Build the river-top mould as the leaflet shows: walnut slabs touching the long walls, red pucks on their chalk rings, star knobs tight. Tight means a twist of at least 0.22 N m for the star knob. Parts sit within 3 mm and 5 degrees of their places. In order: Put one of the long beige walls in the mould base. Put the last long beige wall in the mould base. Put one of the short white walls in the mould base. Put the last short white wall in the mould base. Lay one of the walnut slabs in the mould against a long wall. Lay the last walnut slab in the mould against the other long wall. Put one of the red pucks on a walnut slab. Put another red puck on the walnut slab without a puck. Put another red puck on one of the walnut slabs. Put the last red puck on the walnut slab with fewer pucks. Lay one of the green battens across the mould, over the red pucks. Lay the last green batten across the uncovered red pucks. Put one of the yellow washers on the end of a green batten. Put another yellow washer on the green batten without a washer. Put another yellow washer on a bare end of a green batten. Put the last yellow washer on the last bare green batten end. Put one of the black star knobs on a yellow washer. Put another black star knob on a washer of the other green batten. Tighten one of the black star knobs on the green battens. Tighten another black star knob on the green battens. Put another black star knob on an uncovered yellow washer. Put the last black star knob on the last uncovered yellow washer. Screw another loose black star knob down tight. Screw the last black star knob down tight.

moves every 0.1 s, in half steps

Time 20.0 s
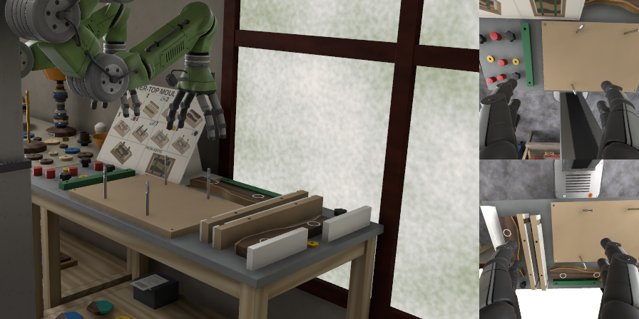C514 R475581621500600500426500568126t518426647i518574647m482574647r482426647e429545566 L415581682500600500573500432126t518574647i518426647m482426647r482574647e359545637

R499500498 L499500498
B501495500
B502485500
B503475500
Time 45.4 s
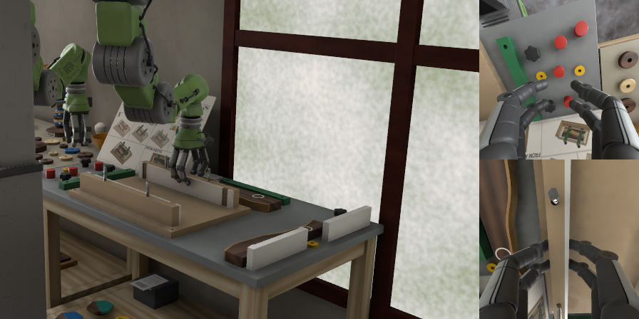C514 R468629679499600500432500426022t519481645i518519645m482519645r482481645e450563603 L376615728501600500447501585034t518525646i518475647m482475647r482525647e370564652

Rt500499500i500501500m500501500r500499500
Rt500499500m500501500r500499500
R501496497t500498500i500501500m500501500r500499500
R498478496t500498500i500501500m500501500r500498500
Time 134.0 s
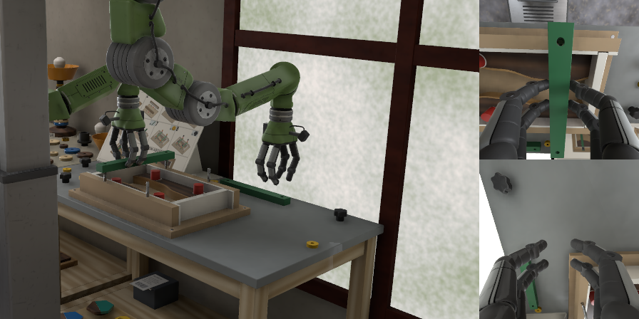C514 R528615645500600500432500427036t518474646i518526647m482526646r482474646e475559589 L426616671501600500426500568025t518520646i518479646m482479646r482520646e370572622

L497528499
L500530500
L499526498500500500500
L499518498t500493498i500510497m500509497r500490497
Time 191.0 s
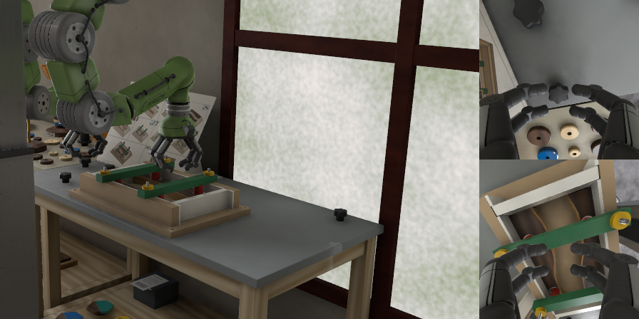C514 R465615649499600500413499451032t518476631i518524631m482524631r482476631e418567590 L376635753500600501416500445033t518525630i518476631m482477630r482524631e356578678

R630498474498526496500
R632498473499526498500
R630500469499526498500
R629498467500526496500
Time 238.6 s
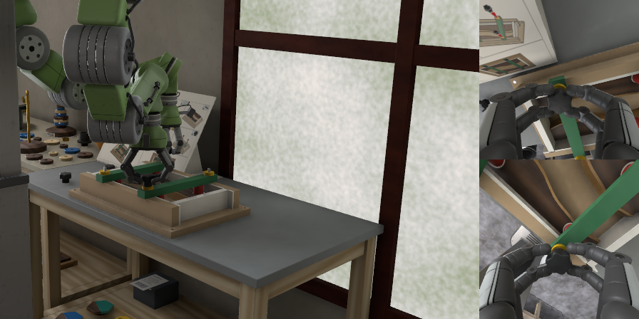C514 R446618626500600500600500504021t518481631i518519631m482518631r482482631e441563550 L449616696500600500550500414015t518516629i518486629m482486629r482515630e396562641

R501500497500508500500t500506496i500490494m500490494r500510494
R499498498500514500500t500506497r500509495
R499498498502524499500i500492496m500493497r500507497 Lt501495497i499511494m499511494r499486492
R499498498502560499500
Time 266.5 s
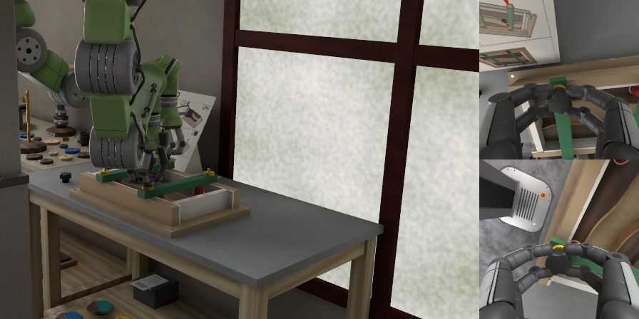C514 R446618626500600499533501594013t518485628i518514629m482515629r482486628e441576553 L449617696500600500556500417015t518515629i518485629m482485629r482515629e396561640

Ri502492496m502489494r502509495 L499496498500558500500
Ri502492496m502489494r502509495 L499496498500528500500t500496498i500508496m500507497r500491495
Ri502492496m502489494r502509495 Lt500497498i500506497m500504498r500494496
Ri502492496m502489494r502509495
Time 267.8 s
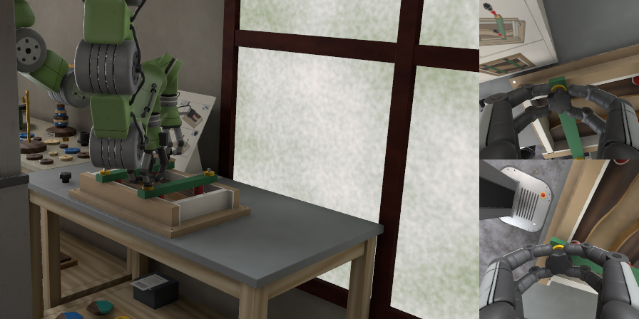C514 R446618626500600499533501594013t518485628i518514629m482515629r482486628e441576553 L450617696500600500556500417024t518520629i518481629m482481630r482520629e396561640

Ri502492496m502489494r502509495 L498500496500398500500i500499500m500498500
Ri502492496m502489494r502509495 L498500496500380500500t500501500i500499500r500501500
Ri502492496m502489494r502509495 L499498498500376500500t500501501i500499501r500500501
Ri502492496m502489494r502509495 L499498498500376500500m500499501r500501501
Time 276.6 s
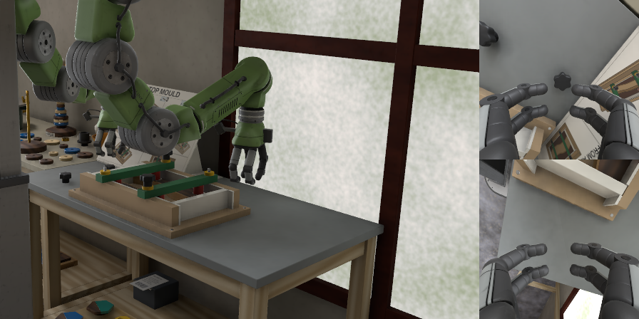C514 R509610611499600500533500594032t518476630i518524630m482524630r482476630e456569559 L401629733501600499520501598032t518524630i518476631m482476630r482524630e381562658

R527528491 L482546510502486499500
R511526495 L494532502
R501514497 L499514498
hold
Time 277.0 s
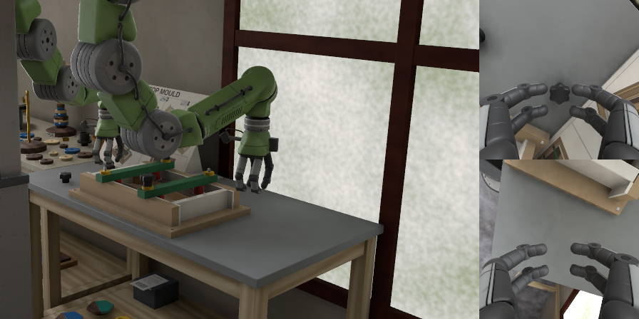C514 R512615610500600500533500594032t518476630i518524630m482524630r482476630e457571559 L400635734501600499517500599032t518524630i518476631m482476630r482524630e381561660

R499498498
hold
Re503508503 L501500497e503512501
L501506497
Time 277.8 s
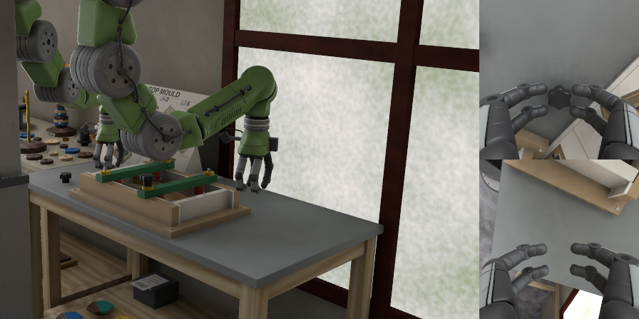C514 R512615610500600500533500594032t518476630i518524630m482524630r482476630e457572559 L400639734500600500517500599032t518524630i518476631m482476630r482524630e381563661

L499510498t500494500i500505500m500505500r500495500
L499506498500502500500t500488500i500511500m500510500r500490500
Lt500488500i500512500m500512500r500489500
Lt500501499i500501499m500501499r500499499
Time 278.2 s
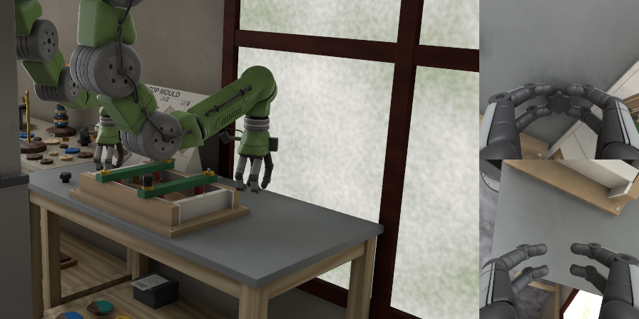C514 R512615610500600500533500594032t518476630i518524630m482524630r482476630e457572559 L400641735500600500518500598016t518515631i518484632m482483631r482517631e381562662

Lt500501498i500504496m500505496r500496497
L498500496t500496495i500510492m500510492r500490493
Lt500496497i500508495m500508495r500491495
L499494498i500505498m500506497r500492496
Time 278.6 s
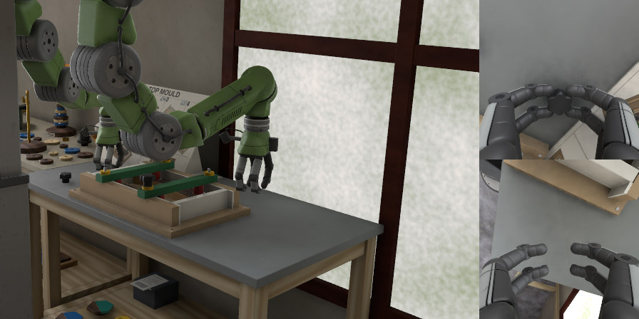C514 R512615610500600500533500594032t518476630i518524630m482524630r482476630e457572559 L400641735500600500518500598015t518516628i518486628m482485628r482517629e381562661

L499486498t500498499i500504499m500505499r500493497
L501474497
L500462496m500506498
L506444493
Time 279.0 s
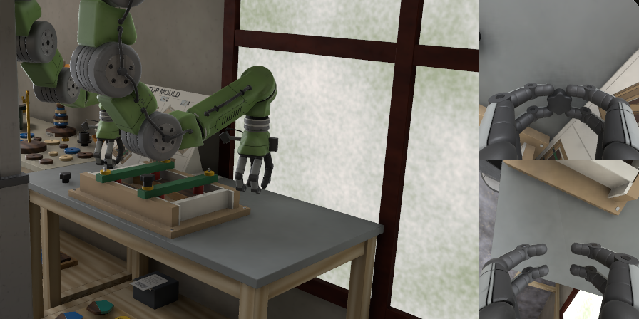C514 R512615610500600500533500594032t518476630i518524630m482524630r482476630e457572559 L400635734500600500518500598015t518516628i518485629m482484629r482517629e381563660

L512426486500504500500t500497499i500506498m500507497r500492497
L527412478500508500500t500496498i500507496m500508496r500490495
L545410462500514500500t500495497i500509495m500510495r500489494
L559420449500516500500r500488494
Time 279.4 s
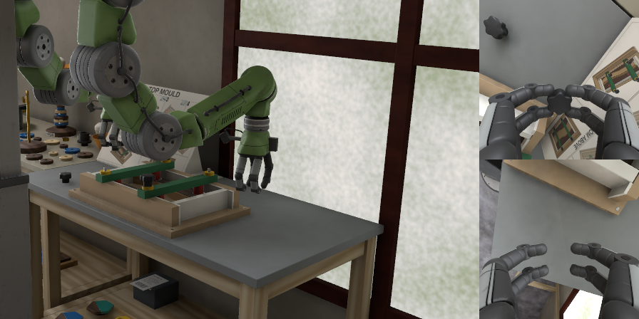C514 R512615610500600500533500594032t518476630i518524630m482524630r482476630e457572559 L407618729500600501524499597014t518515628i518486628m482485629r482516629e382563656

L564442445498518501500t500495498i500509496
L558464452497516499500
L544480464497512499500
L531488472498510501500m500510495
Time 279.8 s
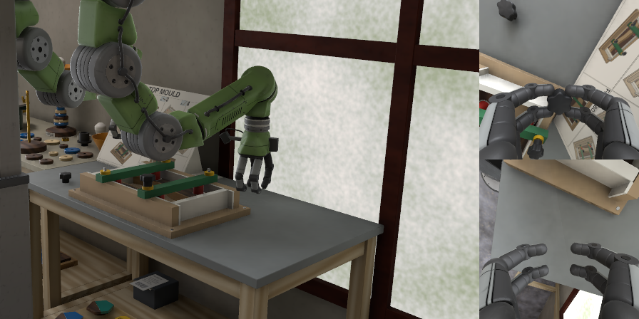C514 R512615610500600500533500594032t518476630i518524630m482524630r482476630e457572559 L418611720500600500534500594014t518515628i518486628m482485629r482516629e386564651

L529492475500510500500t500498499i500505498m500506497r500493497
L534492468500510500500i500504498
L549490456500512500500
L567486442500516500500
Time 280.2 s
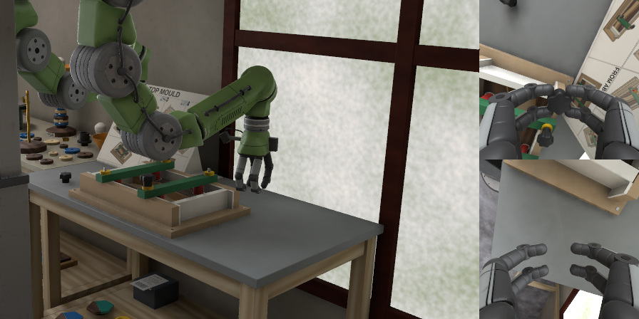C514 R512615610500600500533500594032t518476630i518524630m482524630r482476630e457572559 L426610713500600500541500591015t518516629i518485629m482484629r482516629e388564648

L583484428499520498500t500498499
L596484418497522499500
L604484411498522501500
L605484408500520500500t500497498i500506497m500507496r500491495
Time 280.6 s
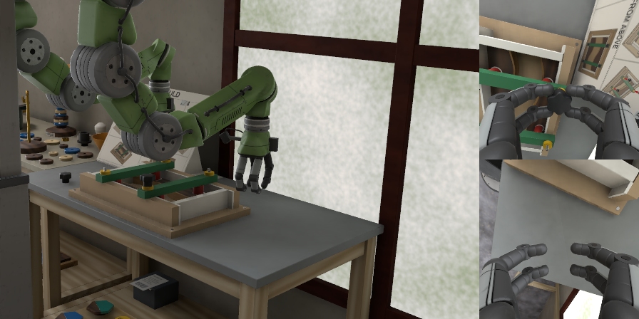C514 R512615610500600500533500594032t518476630i518524630m482524630r482476630e457572559 L446607696500600500555500584015t518516629i518485629m482484629r482516629e395564642

L605486408499520498500t500496498i500508497m500509496r500490495
L605484408499520498500t500495498i500509496m500510495r500488494
L605484408499518498500
L598486413499518498500
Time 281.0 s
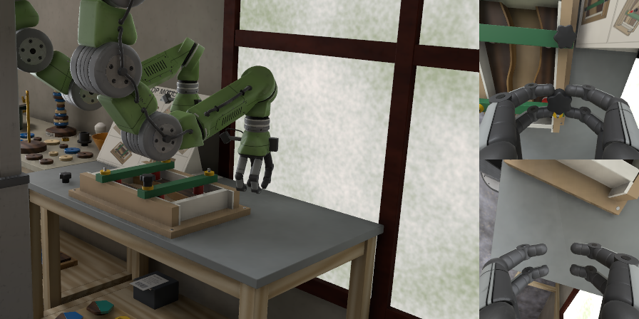C514 R512615610500600500533500594032t518476630i518524630m482524630r482476630e457572559 L468604678500600500565500576014t518515629i518486629m482485628r482516629e404562637

L587492422497516499500r500489494
L571504436499514498500
L550524455499510498500
L531538472
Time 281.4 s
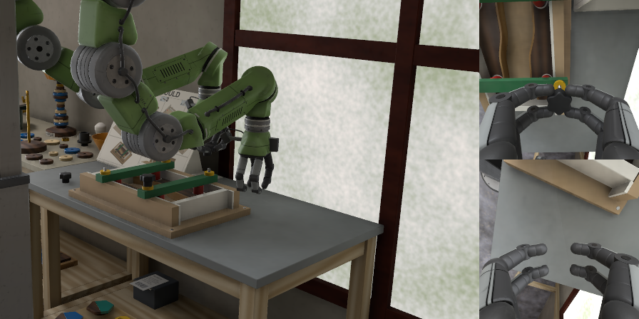C514 R512615610500600500533500594032t518476630i518524630m482524630r482476630e457572559 L482607666499600500572501569014t518515629i518486629m482485628r482516629e413559633

L513540486499502498500
L502530495
L497516499t500497498i500507497m500508496r500491495
Lt500499499i500504499m500505498r500493497
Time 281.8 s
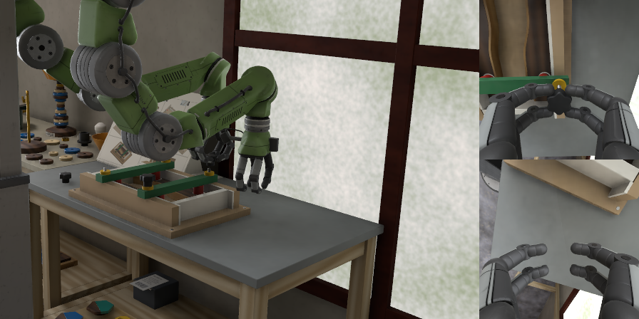C514 R512615610500600500533500594032t518476630i518524630m482524630r482476630e457572559 L483612665500600500572500569014t518515629i518485629m482485629r482516629e414561633

Li500504498
Lt500498499r500493496
hold
hold
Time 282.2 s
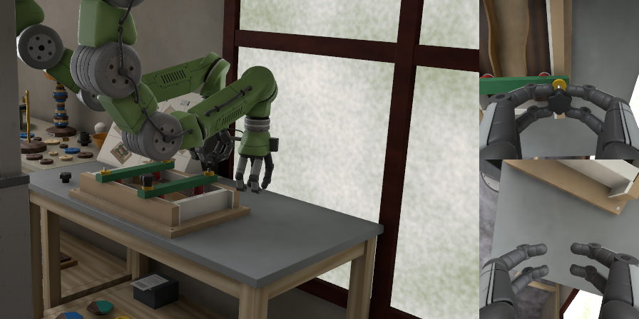C514 R512615610500600500533500594032t518476630i518524630m482524630r482476630e457572559 L483612665500600500572500569015t518516629i518485629m482484629r482516629e414561633

L496498502
hold
hold
hold
L496502500
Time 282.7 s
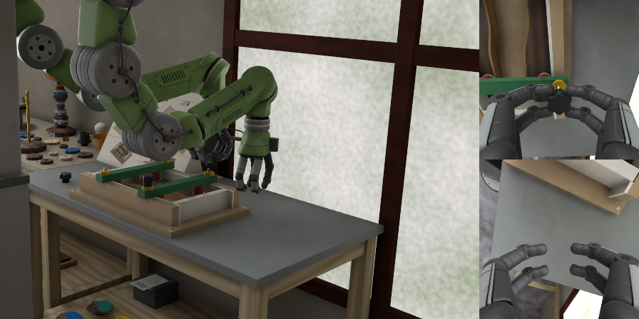C514 R512615610500600500533500594032t518476630i518524630m482524630r482476630e457572559 L483612665500600500572500569015t518516629i518485629m482484629r482516629e413561633

L494506500502500499500
L494510500
L496512500
L498512501
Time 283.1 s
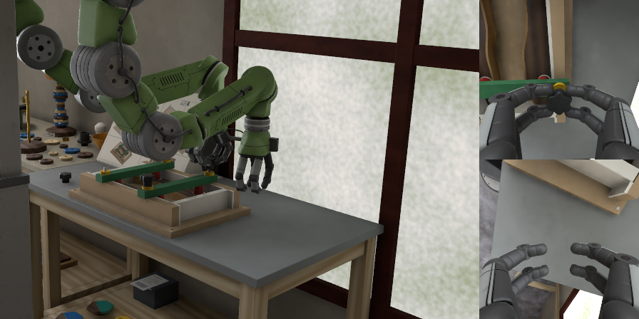C514 R512615610500600500533500594032t518476630i518524630m482524630r482476630e457572559 L482615665500600500572499569015t518516629i518485629m482484629r482516629e413562632

L498510501
hold
L497502499
hold
hold
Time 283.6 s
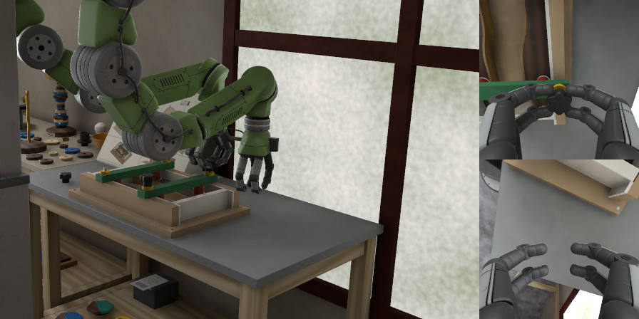C514 R512615610500600500533500594032t518476630i518524630m482524630r482476630e457572559 L482616665501600500572499569015t518516629i518485629m482484629r482516628e413562632

L497500499500510500500
L497500499500526500500
L497500499500562500500
L497500499500596500500
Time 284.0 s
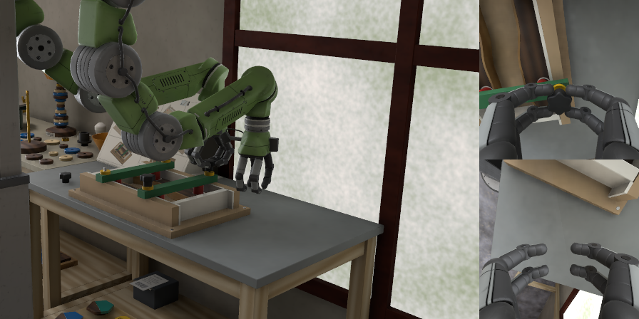C514 R512615610500600500533500594032t518476630i518524630m482524630r482476630e457572559 L482616666500600500585499553015t518516629i518485629m482484629r482516628e413562632

L497500499500616500500i500505498m500506497r500492496
L497500499500620500500t500496498i500507497m500508496r500490495
L497500499500620500500i500508496m500509495r500489494
L497500499500620500500t500495498i500509496m500510495r500488494
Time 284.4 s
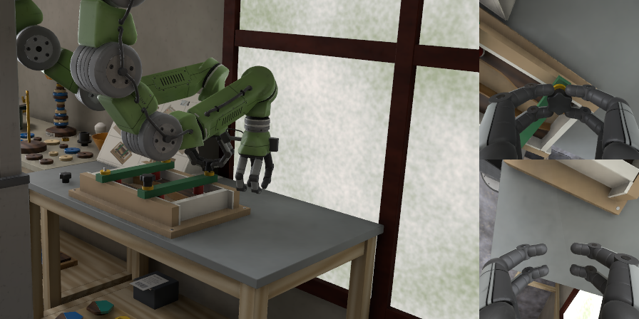C514 R512615610500600500533500594032t518476630i518524630m482524630r482476630e457572559 L482616666500600500596500473014t518515628i518485629m482485628r482516628e413560632

L497500499500620500500
L497498497502614499500
L497498497502588499500
L497498497500556500500
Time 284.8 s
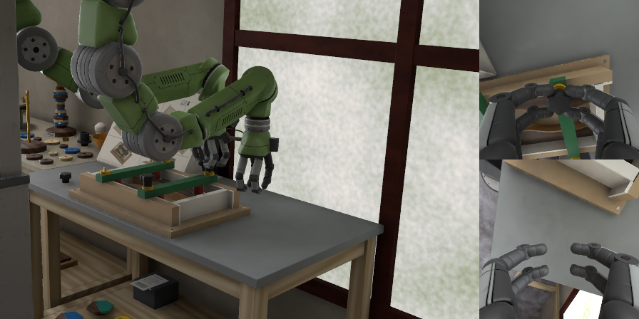C514 R512615610500600500533500594032t518476630i518524630m482524630r482476630e457572559 L483616666500600501551500414014t518515628i518485629m482485628r482515628e412559632

L497500497500528500500
hold
hold
L497498499500500500500
hold
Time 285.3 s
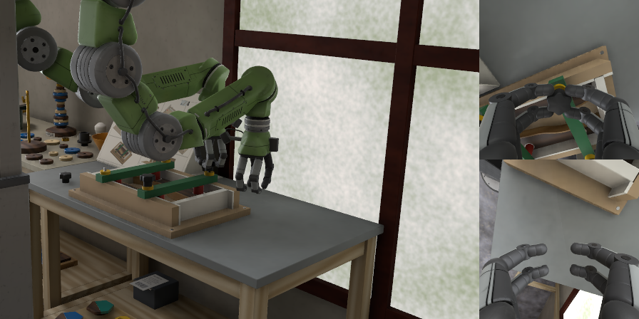C514 R512615610500600500533500594032t518476630i518524630m482524630r482476630e457572559 L483616666500600501540500408014t518515628i518485629m482485628r482515628e412559632

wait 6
R497496499 Lm500509496r500490495
R496480502500496500500 Lt500498499i500504498m500505498r500495498
R493464505500490500500 L496500500500498500500t500501500i500501500m500501500r500499500
R488460518500470500500 Li500499500m500499500r500501500
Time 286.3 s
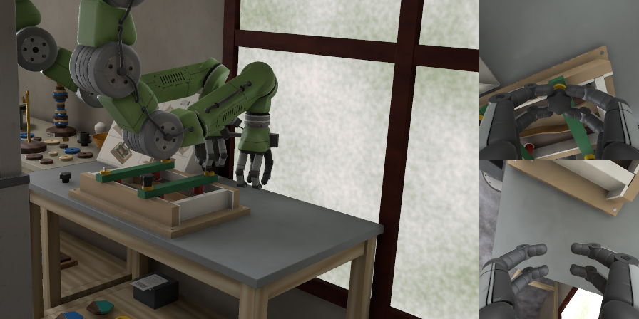C514 R512611611500600500530500595032t518476630i518524630m482524630r482476630e458570560 L483616666500600501540500408015t518516629i518485629m482484629r482516629e412559632

R482466529500448500500 L495496498t500502500i500499500m500499500r500501500
R474478546500422500500 L497478497t500502500i500498500m500498500r500502500
R468490557500404500500 L495458498t500503500i500497499m500497499r500503499
R464496563500394500500 L486448504500492500500t500505500i500494499m500493500r500506500
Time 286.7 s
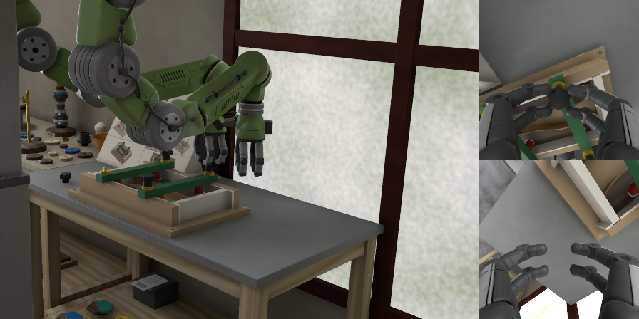C514 R507607619500600500480500598032t518476630i518524630m482524630r482476630e458567564 L482612665500600500540500409021t518519629i518482629m482482629r482519629e412558632

R461498562500390500500 L471458508500480500500t500505501i500494500m500495501r500505501
R462498564502390499500 L451480516500460500500i500496502r500503502
R464498565502390499500 L430500525500444500500m500499501
R464498565500390500500 L406512535500426500500t500501501m500499501r500501501
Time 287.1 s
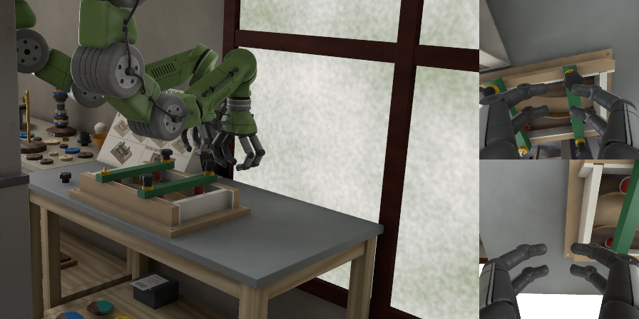C514 R500607632500600500417500556032t518476630i518524630m482524630r482476630e458563570 L473607669500600501562500422031t518524630i518476630m482477630r482523630e406560632

R464498563500390500500 L391516539500412500500
R464498563501390502500 L379516542498402501500
R464498563503390501500 L371518544498396501500
R464498563502390499500 L369520544499394503500
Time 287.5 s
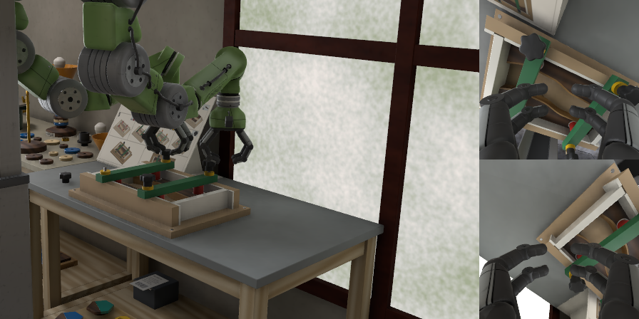C514 R493607646499600499402499481032t518476630i518524630m482524630r482476630e459559579 L450611677501600500597499477032t518524631i518476631m482476630r482524630e391567630

R463498561502390499500 L371522544499392503500
R465498560500392500500 L375520544501390502500
R468498559500396500500 L378520545501390502500
R472498553502408499500 L380520544499390503500
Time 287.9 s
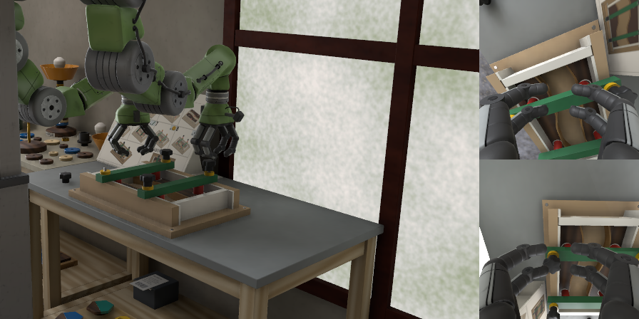C514 R486607659500600499442499418032t518476630i518524630m482524630r482476630e458553588 L424615686501600500586499551032t518524631i518476631m482476630r482524630e379571626

R477500542503424501500 L383522543499388503500
R483510527503448501500 L387520541501388502500
R490518513503472501500 L390520542501390502500
R496514502502488499500 L392518541501390502500
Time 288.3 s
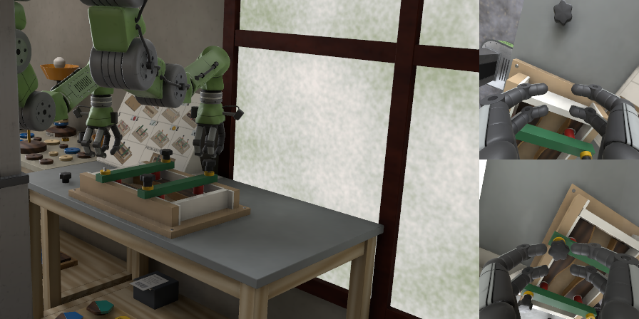C514 R482609666500600499479499402032t518476630i518524630m482524630r482476630e457551593 L401619695501600500524500597032t518524631i518476631m482476630r482524630e374574625

R499504498 L395520540499390503500
L400520540501394502500
L404526536501402502500
L423538528501422502500
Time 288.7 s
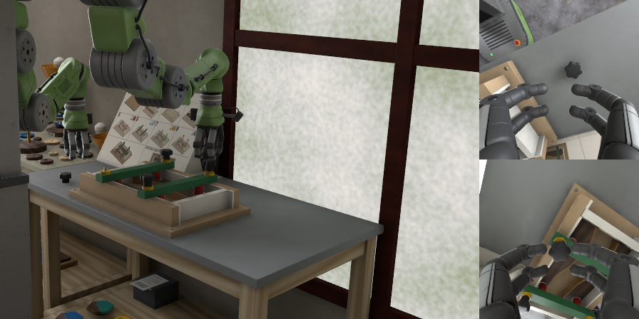C514 R482610666500600500481500402032t518476630i518524630m482524630r482476630e457551593 L380624703501600500452501588032t518524631i518476631m482476630r482524630e371576628

L446548521501444502500
L472550510501468502500
L489540505501486502500
L497524499501494502500
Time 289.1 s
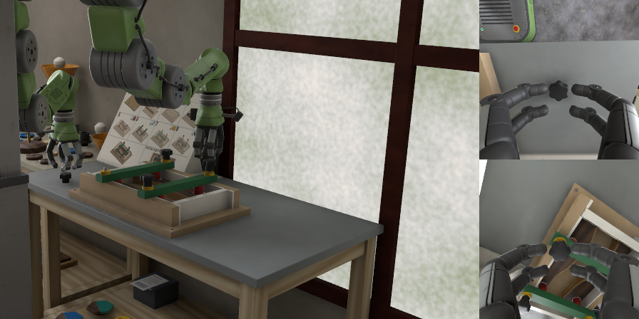C514 R482610666500600500481500402032t518476630i518524630m482524630r482476630e457552593 L372634706501600499429501571032t518524631i518476631m482476630r482524630e369577630

hold
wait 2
L499498498
hold
L501498497
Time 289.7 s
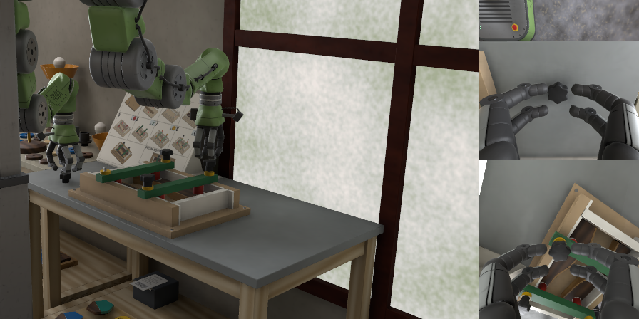C514 R482610666500600500481500402032t518476630i518524630m482524630r482476630e457552593 L372635707500600500429500570032t518524631i518476631m482476630r482524630e369577629

hold
L500498496
hold
hold
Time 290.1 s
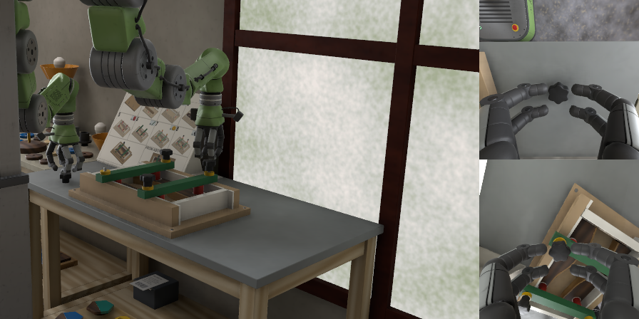C514 R482610666500600500481500402032t518476630i518524630m482524630r482476630e457552593 L372635706500600500429500570032t518524631i518476631m482476630r482524630e369577629

R501506497 L501504497
R501514497 L501510497
R502520495 L501518497
R502522495 L501520497
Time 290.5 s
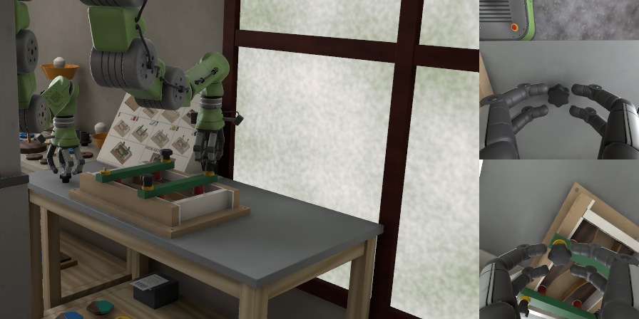C514 R482613666500600500481500402032t518476630i518524630m482524630r482476630e457552593 L373638706500600500429500570032t518524631i518476631m482476630r482524630e369577629

R500520496 L501516497
R501514497 L501510497t500496500i500503500m500503500r500497500
R501508497 L500508496t500491500i500509500m500508500r500492500
Lt500488500i500512500m500512500r500488500
